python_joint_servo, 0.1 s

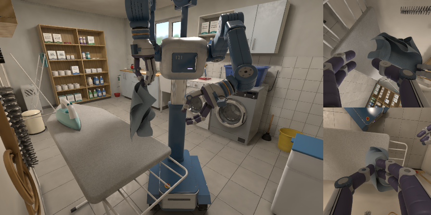R joints 145 -2 80 4 -69 -54, 590 -203 1196, -8 5 -100, 59 80 -1, 0, tips 0 -11 146, 12 6 147, -12 6 147. L joints 118 -10 71 78 -66 55, 644 -58 1101, 2 -87 -50, 8 -49 87, 31, tips 0 -1 140, 12 -49 147, -12 -49 147. Torso joints 838. Camera 1152 -136 1296, -94 -1 -34, -1 100 0
right.servo_j([2.529, -0.029, 1.391, 0.075, -1.198, -0.948])
right.gripper.move(0.000)
right.move_thumb(0.000, -0.011, 0.146)
right.move_index(0.012, 0.006, 0.147)
right.move_middle(-0.012, 0.006, 0.147)
left.servo_j([2.064, -0.176, 1.242, 1.358, -1.147, 0.966])
left.gripper.move(0.031)
left.move_thumb(0.000, -0.001, 0.140)
left.move_index(0.012, -0.049, 0.147)
left.move_middle(-0.012, -0.049, 0.147)
torso.move(0.838)

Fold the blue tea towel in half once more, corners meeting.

right.servo_j([2.516, -0.052, 1.363, 0.099, -1.208, -0.949])
right.move_thumb(0.000, 0.016, 0.131)
right.move_index(0.012, -0.014, 0.137)
right.move_middle(-0.012, -0.014, 0.136)
left.servo_j([2.062, -0.198, 1.229, 1.379, -1.185, 0.917])
